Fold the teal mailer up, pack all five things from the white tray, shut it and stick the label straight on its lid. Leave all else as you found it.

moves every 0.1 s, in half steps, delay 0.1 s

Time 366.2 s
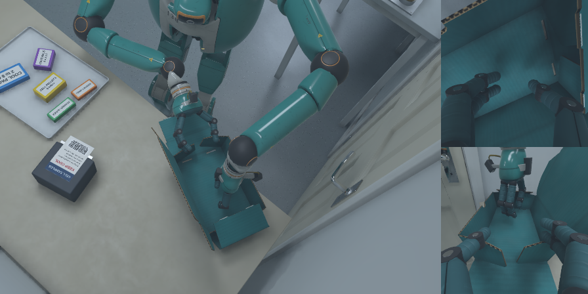C563 R529757378542524412412489455077t500453645i512547647m488548647e439749465 L545767342496600491501491400043t500530646i512471647m488471646e595688399

L495524501516486496500
L499534502507494497500
L500526500501498498500
L501518498
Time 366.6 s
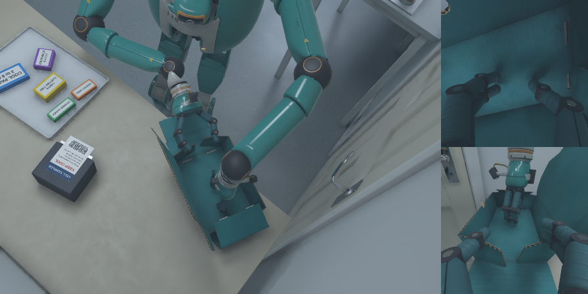C563 R529757378542524412412489455078t500453645i512547647m488548647e439749465 L544773343500600501510501401043t500530646i512471647m488471646e589693398

L501514498
L500518500
hold
Li500501500
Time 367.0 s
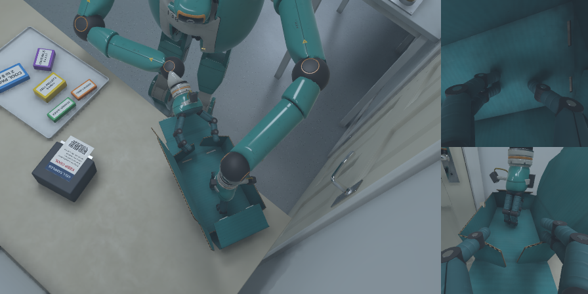C563 R529757378542524412411489455078t500453645i512547647m488549647e439749466 L544774343500600500510500401042t500529645i512470646m488471646e588693398

hold
Lt500502501
R502508497 L502518501i500501501
R504506493 Lm500500501
R505506489 L502520501
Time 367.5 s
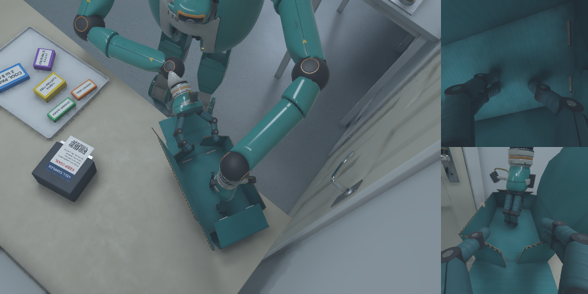C563 R529757378542524412412489455078t500453645i512547647m488549647e439749465 L544774343500600500510500401042t500529645i512470646m488471646e588693398

L503522502502498501500t500503501i500501501
R501506494500496500500 L505522503502496501500
R500506496500492500500 L511522505503494499500i500501501
R499506497501490503500 L516522508503490499500
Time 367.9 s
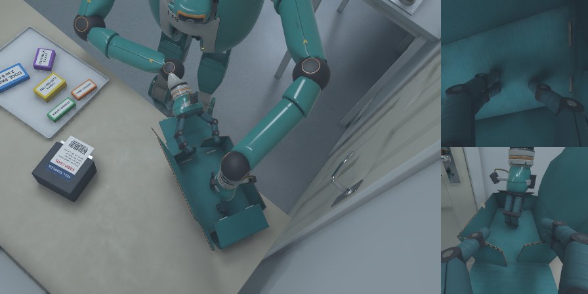C563 R529757377545524414413489452078t500453645i512547647m488549647e439748465 L544774343499600501513501401042t500530645i512472646m488472647e589693398

R499506497501488503500 L523522509503486499500
R502506497500484500500 L529522513503484499500
R500506496500482500500 L535522516503480499500i500497501
R499504497501482503500 L536522517504480498500t500500501i500496501m500498500
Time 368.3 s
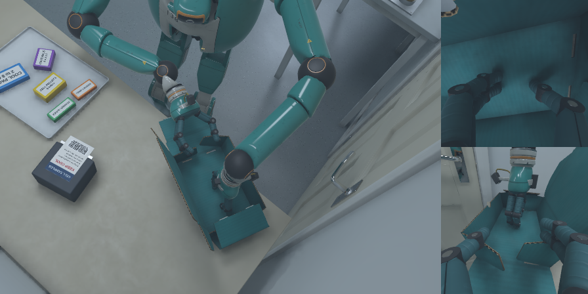C563 R529757377554524419419489443079t500452645i512547647m488549647e434744463 L547774345498600500524500403041t500532646i512475646m488472647e594692399

R498504499501480503500 L535522519504480498500i500495502
R498504499500480500500m500499500 L531522522504480498500i500494502
R495504501500480500500 L526522527504480498500m500498500e523492505
R488504504500482500500 L519522530505480499500t500499500i500493501
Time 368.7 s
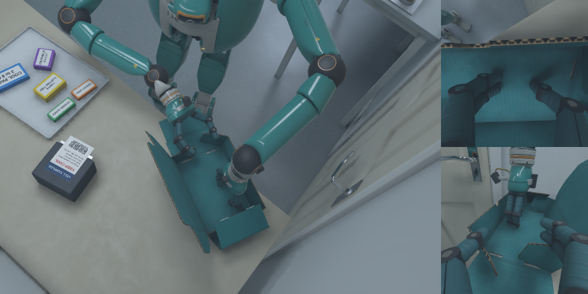C563 R529757378565524428428489432080t500451645i512547647m488549647e429738461 L551774348499600499538499407043t500533646i512475646m488471647e600689400

R490504505500488500500 L515522525505486499500t500498500
Lt500496500i500491501
Lm500500501
Lt500495500i500491502
